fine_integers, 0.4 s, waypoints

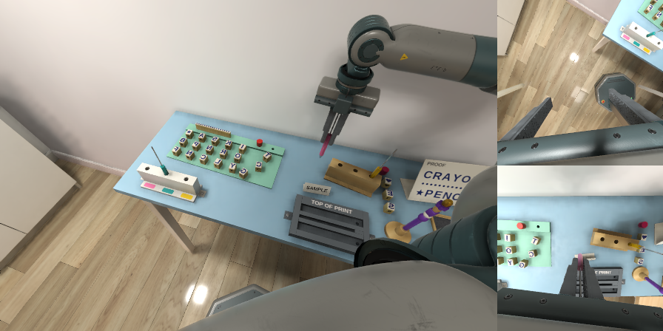R 442 -386 204, 0 -1 -100, -72 -69 1, 11. L 425 457 389, 0 0 -100, 0 -100 0, 128. Base. Camera 125 -26 634, 57 -21 -80, -35 -94 0
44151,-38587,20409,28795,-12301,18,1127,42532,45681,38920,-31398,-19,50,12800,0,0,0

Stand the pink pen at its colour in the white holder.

51384,-22226,20465,29176,-11652,-31,741,42404,45738,38957,-31414,-13,12,12800,6,16,3
